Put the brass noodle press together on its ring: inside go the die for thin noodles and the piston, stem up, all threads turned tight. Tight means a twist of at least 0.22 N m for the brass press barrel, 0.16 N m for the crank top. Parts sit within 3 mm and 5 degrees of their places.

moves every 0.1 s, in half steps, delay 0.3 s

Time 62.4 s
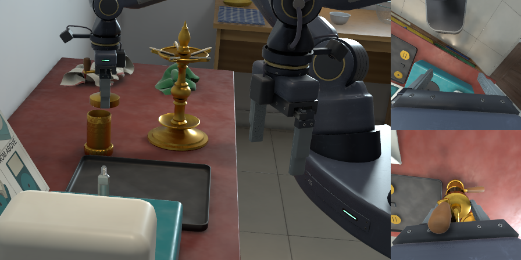C522 R457631612500600500484500599068e529547634 L538595471500600500539500408110e613511469

R503516499
R503508499
hold
R501500498500498500500
hold
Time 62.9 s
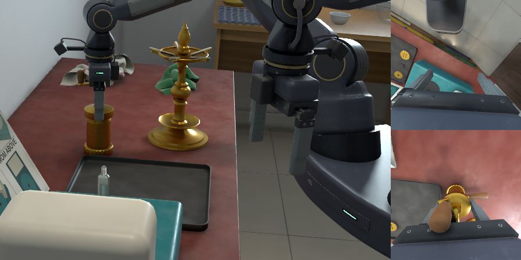C522 R455637612500600500484500599068e525552634 L538595471500600500539500408110e613511469

hold
R501504498500516500500
R503508499500536500500
R503508499500566500500
R501510498500592500500
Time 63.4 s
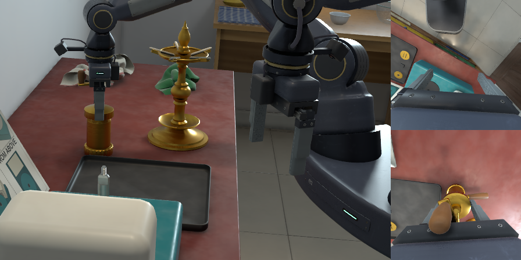C522 R455637612500600500484500599068e525553634 L538595471500600500539500408110e613511469

R501510498500606500500
R501510498500610500500e496494488
R501510498500610500500e495496489
R501510498500612500500
R501510498500608500500
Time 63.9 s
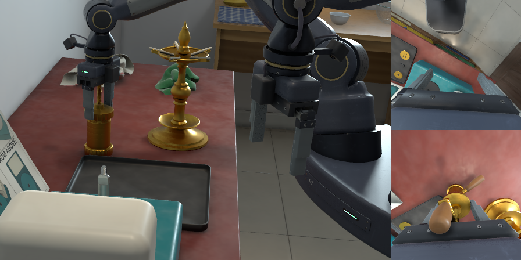C522 R455637612500600500552500585068e525550631 L538595471500600500539500408110e612511469

R501510498500610500500
R501510498500610500500
R501510498500610500500
R501510498500610500500
R499510497500610500500
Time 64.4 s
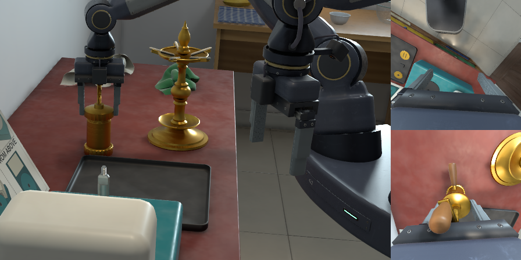C522 R455638612500600500600500504068e524547627 L538595471500600500539500408110e612511469

R499510497500608500500
R500510500500608500500e494498484
R500510500499610502500e495498487
R500510500500612500500
R500510500500612500500
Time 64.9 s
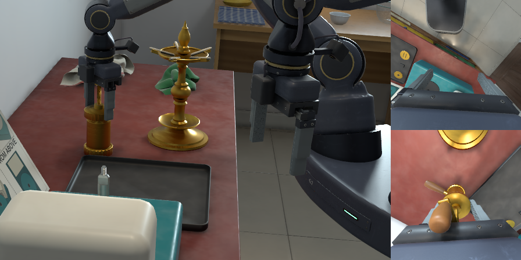C522 R455638612500600500560500420068e524543621 L538595471500600500539500408110e612511469

R500510500500610500500
R500510500502610501500
R499510502502612501500
R501510503500610500500
R501510503500608500500
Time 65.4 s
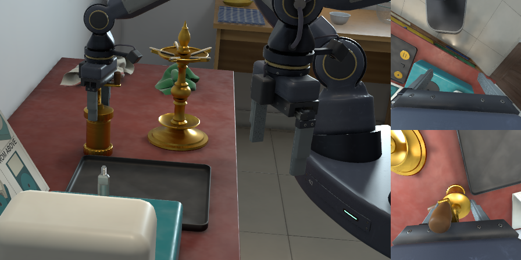C522 R455638612500600500467500406068e523541616 L538595470500600500539500408110e612512469

R501510503500608500500
R501510503500612500500e492502480
R501510503500612500500e492502480
R502510504500612500500e491502477
R502510504500608500500e491502474
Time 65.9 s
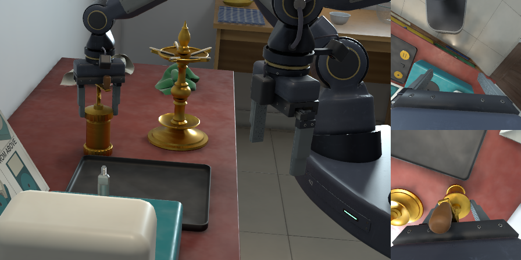C522 R455638611500600500403500474068e522539610 L538595470500600500539500408110e612512469

R503510502501608498500e489504473
R503510502501610498500
R503510502500612500500
R503510502500610500500
R503508502500606500500
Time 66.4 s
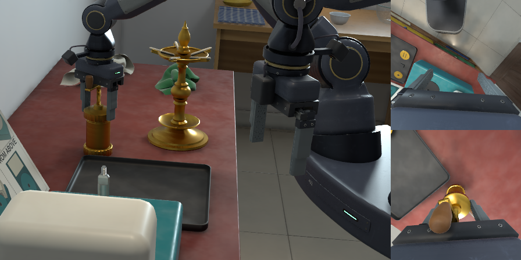C522 R454638611500600500425500566068e521538604 L538595470500600500539500408110e613512469

R503508502498584499500
R503506502498556499500
R503504502500528500500
hold
hold
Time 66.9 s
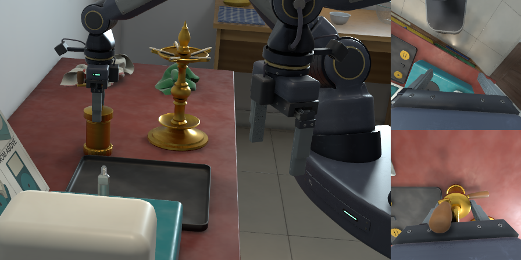C522 R454638612499600500500500600068e520538596 L538595470500600500539500408110e613512469

R502496501
hold
hold
hold
R503498499500500500540
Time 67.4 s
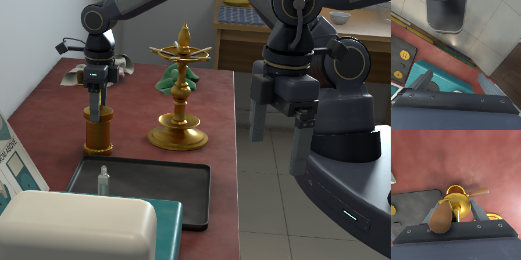C522 R454638612500600500507500600068e520538595 L538595471500600500539500408110e613512469

R503498499500500500540
R503498499500500500540
R502498501500500500540
R502498501500500500531
R503500499
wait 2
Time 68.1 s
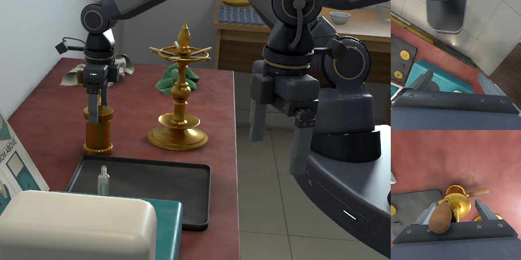C522 R454638612500600500507500600101e520538595 L538595471500600500539500408110e613512469

hold
R503488499500492500500
R504476498500482500500
R501464498500464500500
R501458498498446499500
